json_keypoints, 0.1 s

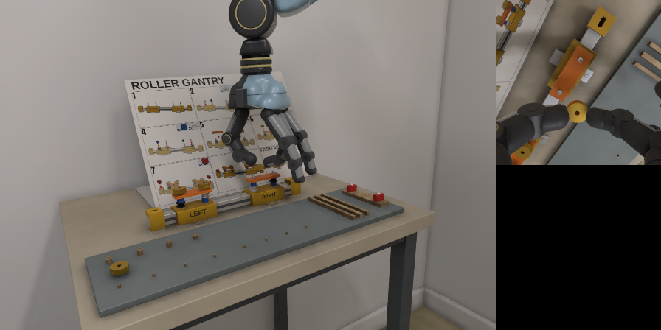R 721 -424 90, 0 1 -100, -93 36 1, 17, tips 0 -22 158, 30 95 176, 0 18 160, -30 95 176. Camera 618 261 272, 18 -95 -26, -98 -17 -5
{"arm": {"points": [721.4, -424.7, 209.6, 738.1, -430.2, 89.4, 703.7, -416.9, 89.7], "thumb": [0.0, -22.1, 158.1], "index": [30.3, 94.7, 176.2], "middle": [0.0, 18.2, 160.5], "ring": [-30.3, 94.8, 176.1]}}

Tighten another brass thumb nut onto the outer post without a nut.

{"arm": {"points": [706.4, -463.5, 213.4, 716.4, -465.3, 93.3, 695.3, -458.8, 93.5], "thumb": [0.0, -17.8, 155.7], "index": [30.3, 95.1, 176.0], "middle": [0.0, 10.2, 156.9], "ring": [-30.3, 94.5, 176.2]}}
